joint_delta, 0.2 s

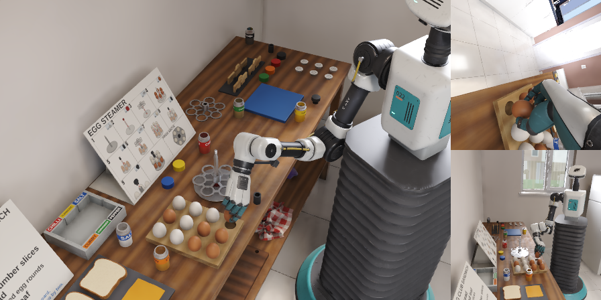R joints 15 6 107 29 -81 -67, 521 -201 71, 37 -17 -91, 43 90 1, 22, tips 16 22 124, 15 72 125, 6 45 63, -10 43 56, -22 42 51. Torso joints 325. Base. Camera 1076 674 1268, -39 -63 -67, -85 53 -1

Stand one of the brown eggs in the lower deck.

R485542559520477556485t501513497i501486497m500499501r500499500l500500500 B500500500
